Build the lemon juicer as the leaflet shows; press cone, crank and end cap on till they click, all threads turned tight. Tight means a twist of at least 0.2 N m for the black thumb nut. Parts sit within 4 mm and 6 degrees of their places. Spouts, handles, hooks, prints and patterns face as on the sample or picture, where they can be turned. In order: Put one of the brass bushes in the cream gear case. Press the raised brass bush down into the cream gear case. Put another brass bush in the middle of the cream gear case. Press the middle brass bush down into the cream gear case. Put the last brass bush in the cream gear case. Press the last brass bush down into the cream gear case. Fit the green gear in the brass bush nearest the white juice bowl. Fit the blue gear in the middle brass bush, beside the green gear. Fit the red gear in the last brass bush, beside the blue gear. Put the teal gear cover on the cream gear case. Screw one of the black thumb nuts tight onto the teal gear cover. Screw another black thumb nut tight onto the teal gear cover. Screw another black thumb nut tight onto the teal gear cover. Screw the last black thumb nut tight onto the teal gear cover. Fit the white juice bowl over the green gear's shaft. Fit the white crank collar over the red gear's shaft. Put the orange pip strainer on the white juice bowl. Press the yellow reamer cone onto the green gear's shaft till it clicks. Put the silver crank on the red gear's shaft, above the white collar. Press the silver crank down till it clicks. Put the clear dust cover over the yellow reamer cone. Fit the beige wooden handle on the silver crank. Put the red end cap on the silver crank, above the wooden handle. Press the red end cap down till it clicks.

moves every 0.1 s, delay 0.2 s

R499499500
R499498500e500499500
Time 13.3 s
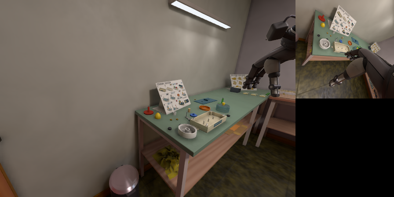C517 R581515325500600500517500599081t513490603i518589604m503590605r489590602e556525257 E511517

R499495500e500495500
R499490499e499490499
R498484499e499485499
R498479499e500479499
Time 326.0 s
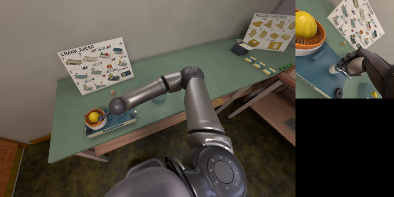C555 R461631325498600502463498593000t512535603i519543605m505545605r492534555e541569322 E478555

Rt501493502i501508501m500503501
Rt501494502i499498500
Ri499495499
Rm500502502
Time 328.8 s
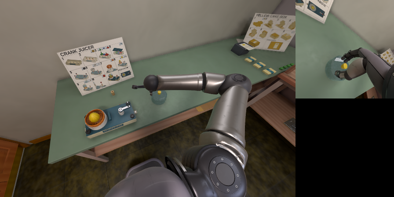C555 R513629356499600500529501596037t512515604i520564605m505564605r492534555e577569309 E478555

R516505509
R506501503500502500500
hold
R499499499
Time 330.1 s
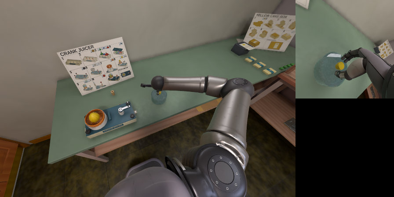C555 R521637361500600499538501593037t512515604i520564605m505564605r492534555e578572308 E478555

hold
Rt500504500i500495500m500495500
hold
Ri500495500m500495500
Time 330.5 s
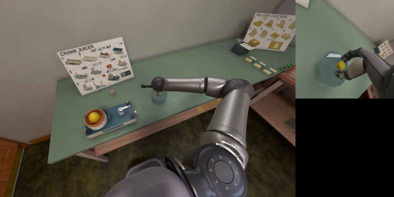C555 R521637361500600500538500593035t512515604i520563605m505563605r492534555e578572308 E478555

Rt500504500i500495500m500495500
Rt500504500i500495500m500495500
Rt500504500i500494500m500495500
Rt500504500i500494500m500495500
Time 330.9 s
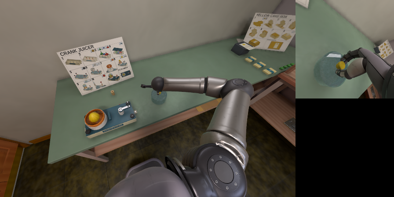C555 R521637361500600500538500593022t512521604i520555605m505555605r492534555e578572308 E478555

Rt500504500i500494500m500495500
Rt500502499i499498499m500499499
Rt501508498i499497498m500497498r500500499
Rt501514496i499495497m500495497r500500497
Rt501515496i499493498
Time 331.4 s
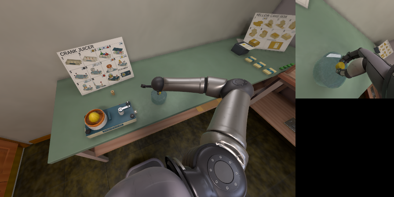C555 R521637361500600500538500593019t512521605i520552606m505553605r492534555e578572308 E478555

Rm500494498
Rr500500498
Rr500500498
Rr500500498
hold
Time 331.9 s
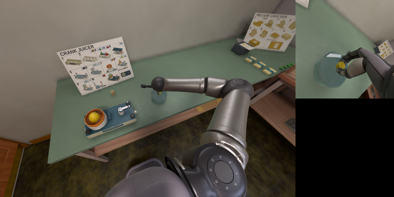C555 R521637361500600500538500593017t512523604i520552605m505553605r492534551e578572308 E478555

Rr500500498
R497494498500499500500
R491481495500496500500
R481467490500492500500t502514496r500501498
R469458483500487500500
R460455478500485500500
